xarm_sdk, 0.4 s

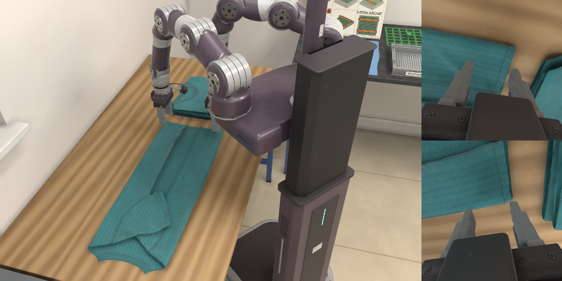R 331 58 73, 0 1 -100, 64 -77 0, 55. L 503 200 72, 0 1 -100, 63 -77 -1, 55. Base. Camera -762 769 1090, 65 -40 -65, -55 -83 -4
right.set_servo_cartesian([330.6, 57.6, 72.8, -179.9, -0.3, 39.7])
right.set_gripper_position(493)
left.set_servo_cartesian([502.7, 199.9, 72.5, -179.7, -0.2, 39.3])
left.set_gripper_position(497)
base.move(0.0, 0.0, 0.0)

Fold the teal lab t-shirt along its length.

right.set_servo_cartesian([330.7, 58.6, 72.7, -180.0, -0.3, 39.7])
right.set_gripper_position(488)
left.set_servo_cartesian([502.7, 200.9, 72.2, -179.8, -0.2, 39.3])
base.move(0.5, -0.5, -0.4)
